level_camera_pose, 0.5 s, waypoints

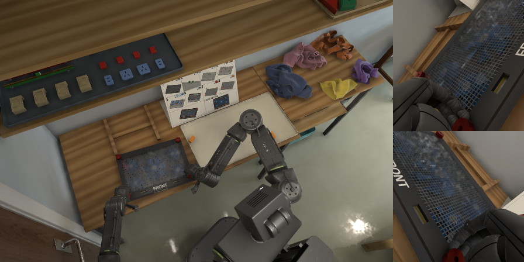R 26 1309 446, 0 100 -1, -65 1 76, 17, tips 13 27 104, 20 55 105, 5 58 105, -8 34 51, -18 33 46. L -266 1310 347, -1 100 -2, 5 -2 -100, 16, tips 15 -26 104, 20 -54 105, 5 -55 104, -8 -34 51, -17 -34 46. Base. Camera 1362, 4 88 47, 100 -4 0
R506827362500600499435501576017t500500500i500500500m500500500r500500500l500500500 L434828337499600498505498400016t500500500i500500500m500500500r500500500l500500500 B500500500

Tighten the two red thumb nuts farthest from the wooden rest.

R506827362500600500504500600004t499503499i499498499m500495498r500501497l500501498 L433827337500600500417501445003t496491498i499503499m500505499r500499497l500499498
